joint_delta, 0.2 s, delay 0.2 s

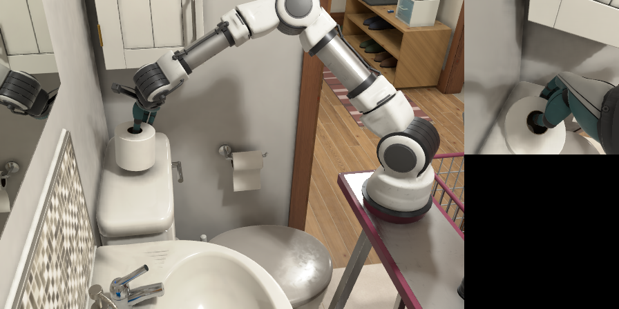R joints 43 44 46 88 101 -68 -44, 930 -378 986, 31 -5 -95, -16 -99 -1, 27, tips 15 24 124, 21 66 125, 4 66 126, -13 62 121. Camera 825 758 1634, -12 -82 -55, -99 14 0

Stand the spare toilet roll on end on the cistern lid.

R483540490488463506529485t501512497i501493498m500497499r500499500
